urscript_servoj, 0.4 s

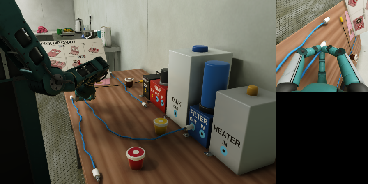R joints -114 21 74 41 -104 4, -252 366 53, -70 22 -68, -6 93 37, 4, tips 0 -11 153, 6 3 151, -11 6 153. Torso joints 721. Base. Camera 714 -26 450, -75 56 -35, 60 80 0
servoj([-1.9983, 0.3623, 1.2945, 0.7080, -1.8203, 0.0757])
rq_move(248)
set_thumb([0.000, -0.011, 0.153])
set_index([0.006, 0.003, 0.151])
set_middle([-0.011, 0.006, 0.153])
set_torso([0.721])
set_base([0.000, 0.000, 0.0000])

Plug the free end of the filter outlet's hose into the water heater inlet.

servoj([-1.8292, 0.1987, 1.6193, 0.7771, -1.8307, 0.2456])
rq_move(255)
set_thumb([0.000, -0.006, 0.151])
set_index([0.004, 0.003, 0.150])
set_middle([-0.004, 0.002, 0.149])
set_base([0.000, 0.000, -0.0005])
